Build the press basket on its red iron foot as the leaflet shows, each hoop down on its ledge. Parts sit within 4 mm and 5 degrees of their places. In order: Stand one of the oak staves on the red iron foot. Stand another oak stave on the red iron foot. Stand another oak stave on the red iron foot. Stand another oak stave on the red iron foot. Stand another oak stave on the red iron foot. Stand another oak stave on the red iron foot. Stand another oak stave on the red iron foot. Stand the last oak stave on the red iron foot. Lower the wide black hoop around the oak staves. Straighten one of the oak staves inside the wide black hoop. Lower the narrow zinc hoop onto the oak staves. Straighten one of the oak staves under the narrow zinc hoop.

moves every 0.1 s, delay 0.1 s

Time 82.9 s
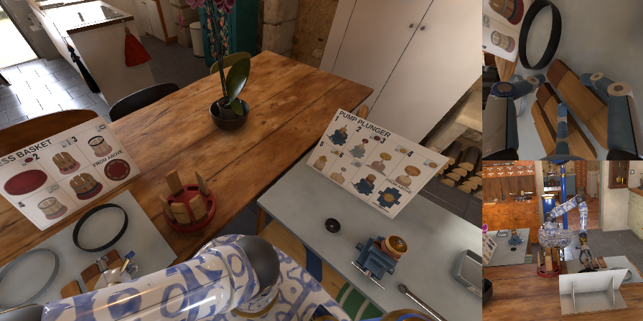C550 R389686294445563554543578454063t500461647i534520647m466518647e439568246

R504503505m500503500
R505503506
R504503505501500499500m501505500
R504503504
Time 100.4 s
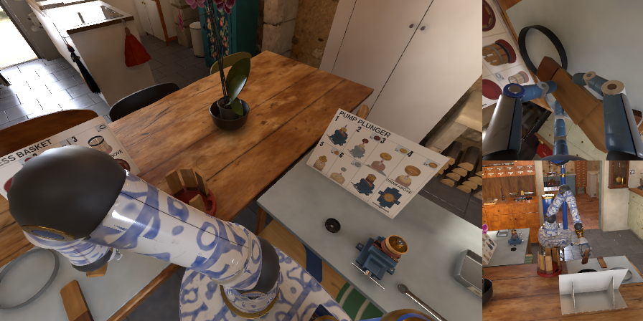C550 R387663308451581531495533406038t500481642i529509645m471509645e455543280

R521470539481525510500
R523468540483526511500
R527465540486526511500
R532464540487526510500
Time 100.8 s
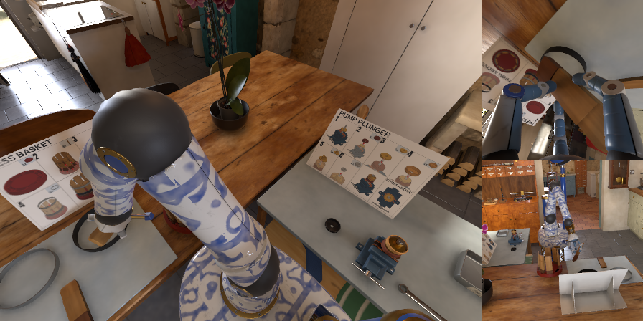C550 R396650325448581528456503410038t500481642i529509645m471509645e472535293

R537466539488525509500
R541469538488523508500
R546474535488520507500i480497493
R551478531487517506500
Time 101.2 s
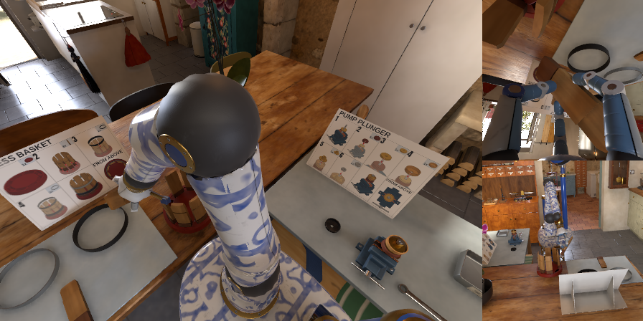C550 R416634344448580531427478435038t500481642i529509645m471508645e494528287

R555482527485514505500
R559485522483512505500
R561487516482510507500
R563490511482508508500
